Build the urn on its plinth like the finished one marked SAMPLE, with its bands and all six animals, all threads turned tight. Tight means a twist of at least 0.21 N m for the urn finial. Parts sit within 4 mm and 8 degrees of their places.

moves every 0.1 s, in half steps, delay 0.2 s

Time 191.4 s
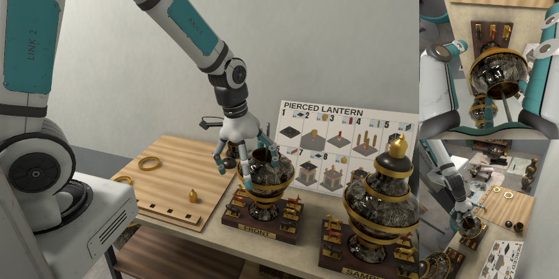C529 R521607408520598504595479522128t500429647i613463629m544558646r456558646l387464629e447476364

hold
Rr537493496
Rm462494496
R496498497
Rr538493496
Rm461493496
Rm461493495
Rm460493495r539493496
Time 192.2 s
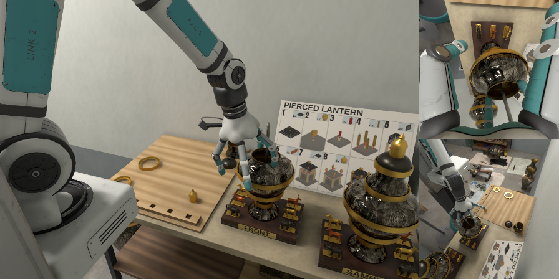C529 R521607408520598504595479522128t500429647i613463629m544558646r456558646l387464629e447476364

Rr539493495
Rt500496500m500502500r500503500
Rt500493500m502506500r498506500
Rt500493500m503508500r495511500
Rt500489500m506512500r496510500
Rt500488500m507513499r493513499
Rt500491500r497505500
Rt500497500m502502500r497503500
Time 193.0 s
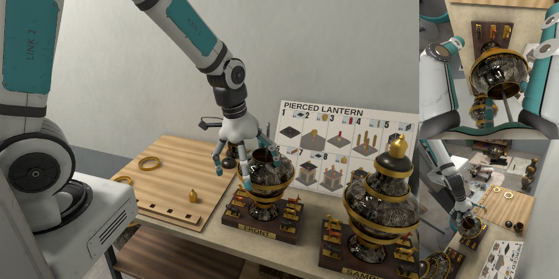C529 R521607408520598504595479522151t500418647i613463629m550569646r451569646l387464629e447476364

Rt500497500
Rt500498500r499499501
R497502499t500503500m497496501r503496501
R492504497t500503500m498497501r502497501
